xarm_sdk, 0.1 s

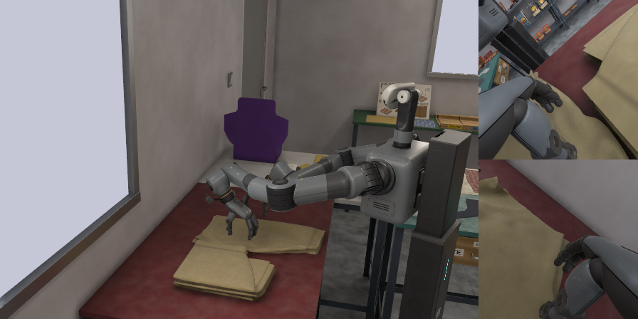R 570 156 63, 0 1 -100, 94 34 0, 64, tips 17 6 124, 27 87 125, 6 87 125, -16 87 121. L 497 349 61, 1 -1 -100, 94 35 0, 64, tips 17 -6 124, 27 -87 125, 6 -87 125, -16 -87 121. Base. Camera -495 1669 911, 58 -75 -32, -79 -61 3
right.set_servo_cartesian([570.1, 156.5, 63.0, -179.8, -0.4, 110.0])
right.set_gripper_position(566)
right.move_thumb(17.1, 6.3, 124.0)
right.move_index(27.2, 86.6, 124.6)
right.move_middle(5.6, 86.8, 125.0)
right.move_ring(-16.1, 86.6, 121.1)
left.set_servo_cartesian([497.4, 349.1, 61.2, 179.8, 0.4, 110.4])
left.set_gripper_position(567)
left.move_thumb(16.6, -6.4, 123.7)
left.move_index(27.2, -86.5, 125.1)
left.move_middle(5.6, -87.3, 124.5)
left.move_ring(-16.2, -87.1, 121.4)
base.move(0.0, 0.0, 0.0)

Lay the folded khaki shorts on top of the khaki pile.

right.set_servo_cartesian([570.3, 156.6, 40.8, -179.9, -0.4, 110.1])
right.set_gripper_position(570)
right.move_thumb(17.2, 6.1, 123.9)
right.move_index(27.1, 87.2, 125.0)
right.move_middle(5.6, 87.0, 125.2)
right.move_ring(-16.1, 86.9, 121.1)
left.set_servo_cartesian([497.6, 349.2, 39.0, 179.8, 0.4, 110.6])
left.set_gripper_position(571)
left.move_thumb(16.5, -6.3, 123.6)
left.move_index(27.5, -87.1, 125.1)
left.move_middle(5.6, -87.4, 124.7)
left.move_ring(-16.6, -86.9, 121.3)
